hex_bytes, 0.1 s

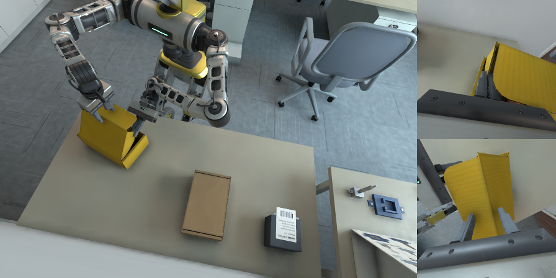R -326 703 465, -1 100 0, -50 -1 -86, 52. L -231 780 428, -38 50 -78, -91 -7 40, 2. Base. Camera 916, 8 88 47, 100 -9 0

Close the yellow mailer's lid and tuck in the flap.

8017E2819800800800874800800800800800800FFF800800800
